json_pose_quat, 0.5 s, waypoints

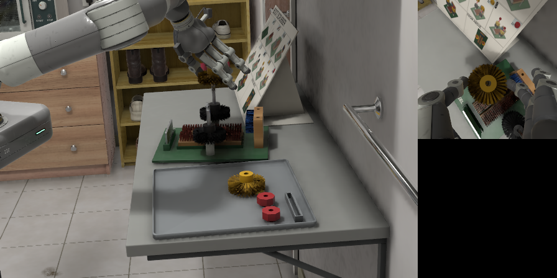R 408 573 188, 21 46 -86, 93 -36 3, 80, tips 0 -52 176, 30 100 174, 0 51 178, -30 94 176. Camera 1124 -1166 690, -37 86 -35, 93 37 -5
{"arm": {"position": [0.408, 0.573, 0.188], "rotation": [0.137, -0.792, -0.551, -0.225], "gripper": 0.080, "thumb": [0.000, -0.052, 0.176], "index": [0.030, 0.100, 0.174], "middle": [0.000, 0.051, 0.178], "ring": [-0.030, 0.094, 0.176]}}

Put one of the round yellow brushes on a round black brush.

{"arm": {"position": [0.406, 0.574, 0.183], "rotation": [0.142, -0.791, -0.549, -0.228], "gripper": 0.065, "thumb": [0.000, -0.032, 0.173], "index": [0.030, 0.100, 0.175], "middle": [0.000, 0.021, 0.173]}}
